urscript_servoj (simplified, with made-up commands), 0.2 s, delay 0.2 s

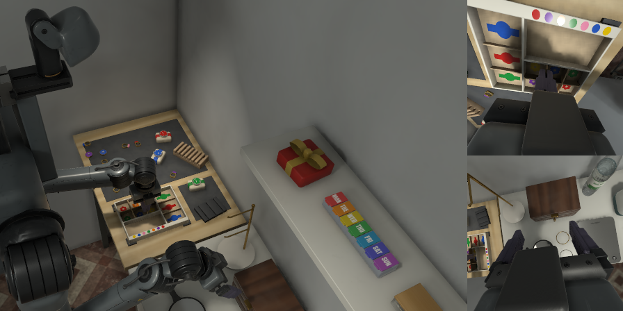R joints -7 -5 6 138 2 -95 -10, 441 -270 283, 59 0 -81, 0 -100 0, 94. L joints -6 5 -13 103 -5 -97 -72, 386 194 39, 0 8 -100, -100 1 0, 2. Torso joints 538. Base. Camera 86 -762 1382, 38 57 -73, 88 -46 10
right: servoj([-0.1212, -0.0912, 0.1005, 2.4171, 0.0359, -1.6662, -0.1723])
right: rq_move(0)
left: servoj([-0.1050, 0.0906, -0.2270, 1.8040, -0.0924, -1.6981, -1.2524])
left: rq_move(249)
set_torso([0.538])
set_base([0.000, 0.000, 0.0000])

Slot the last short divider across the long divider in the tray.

left: servoj([-0.1240, 0.0213, -0.1362, 1.7970, -0.1088, -1.6740, -1.3335])
left: rq_move(255)
set_base([0.000, 0.000, 0.0002])
